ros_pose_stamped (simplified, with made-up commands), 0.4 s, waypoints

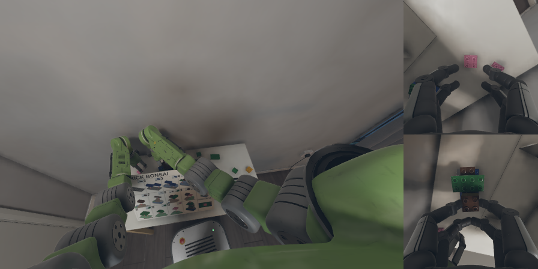R 529 91 135, -1 -1 -100, -98 -21 1, 25, tips 18 -20 146, 18 20 147, -18 5 141, -18 -5 141. L 580 250 56, 0 -1 -100, 77 64 -1, 43, tips 18 30 146, 18 -30 146, -18 -30 146, -18 30 146. Base. Camera 105 -19 911, 57 -17 -81, -29 -96 0
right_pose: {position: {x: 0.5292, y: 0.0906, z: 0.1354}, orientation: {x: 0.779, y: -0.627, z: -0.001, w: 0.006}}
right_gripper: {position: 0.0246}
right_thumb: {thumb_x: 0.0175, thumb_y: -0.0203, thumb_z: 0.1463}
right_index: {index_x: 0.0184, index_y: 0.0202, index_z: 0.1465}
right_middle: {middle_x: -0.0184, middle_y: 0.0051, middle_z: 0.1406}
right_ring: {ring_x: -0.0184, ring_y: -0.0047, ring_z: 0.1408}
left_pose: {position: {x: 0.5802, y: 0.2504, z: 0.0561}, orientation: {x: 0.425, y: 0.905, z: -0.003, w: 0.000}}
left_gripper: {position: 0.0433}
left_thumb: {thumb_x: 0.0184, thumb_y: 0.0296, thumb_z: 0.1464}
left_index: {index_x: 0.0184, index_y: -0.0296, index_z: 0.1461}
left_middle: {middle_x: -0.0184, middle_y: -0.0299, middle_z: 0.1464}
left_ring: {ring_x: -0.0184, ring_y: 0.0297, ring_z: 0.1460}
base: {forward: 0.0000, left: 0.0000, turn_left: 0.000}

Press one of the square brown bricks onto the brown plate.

right_pose: {position: {x: 0.5291, y: 0.0906, z: 0.1353}, orientation: {x: 0.779, y: -0.628, z: -0.001, w: 0.006}}
right_gripper: {position: 0.0099}
right_thumb: {thumb_x: 0.0176, thumb_y: 0.0107, thumb_z: 0.1313}
right_index: {index_x: 0.0204, index_y: -0.0228, index_z: 0.1205}
right_middle: {middle_x: -0.0184, middle_y: -0.0187, middle_z: 0.1252}
right_ring: {ring_x: -0.0184, ring_y: 0.0196, ring_z: 0.1250}
left_pose: {position: {x: 0.5803, y: 0.2505, z: 0.0561}, orientation: {x: 0.425, y: 0.905, z: -0.002, w: 0.000}}
left_gripper: {position: 0.0431}
left_thumb: {thumb_x: 0.0184, thumb_y: 0.0296, thumb_z: 0.1459}
left_index: {index_x: 0.0184, index_y: -0.0294, index_z: 0.1461}
left_middle: {middle_x: -0.0184, middle_y: -0.0301, middle_z: 0.1465}
left_ring: {ring_x: -0.0184, ring_y: 0.0294, ring_z: 0.1461}
base: {forward: -0.0002, left: -0.0001, turn_left: 0.000}
